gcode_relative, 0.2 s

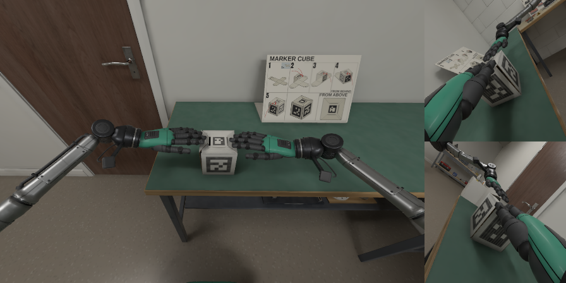R 495 -136 846, 14 54 -83, 19 81 56, 30, tips 55 104 74, 27 144 97, 4 154 102, -18 145 97, -40 123 85. L 497 109 866, 9 -44 -90, -19 88 -44, 29, tips 56 -104 74, 27 -145 95, 4 -151 103, -18 -145 97, -40 -123 85. Base. Head 0 34. Camera 161 0 1259, 72 0 -69, 0 -100 0

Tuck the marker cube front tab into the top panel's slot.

T1 G91 G1 X0.0 Y0.0 Z0.0 A0.0 B0.0 C0.0 S14.9
T2 G91 G1 X-0.1 Y-2.7 Z0.4 A0.0 B0.0 C0.0 S28.0
